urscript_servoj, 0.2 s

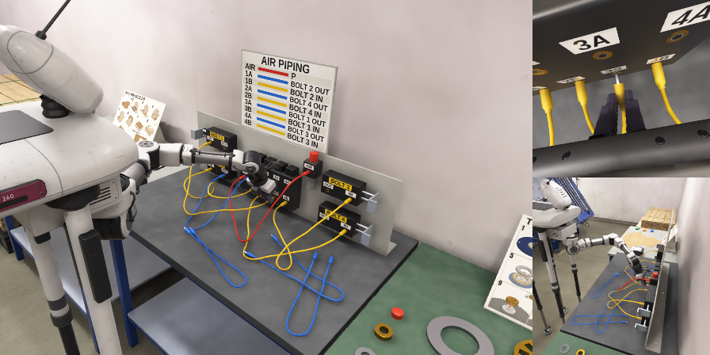R joints -46 94 94 96 -71 -68 -54, 880 -20 928, 47 0 -88, -1 -100 0, 12. Torso joints 649. Base. Camera -150 -853 1705, 69 57 -46, 65 -76 4
servoj([-0.7976, 1.6391, 1.6428, 1.6702, -1.2388, -1.1861, -0.9476])
rq_move(228)
set_torso([0.649])
set_base([0.000, 0.000, 0.0000])

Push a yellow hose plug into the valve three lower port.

servoj([-0.7788, 1.6333, 1.6405, 1.6343, -1.2423, -1.1839, -0.9285])
rq_move(255)
set_base([0.000, 0.000, -0.0001])
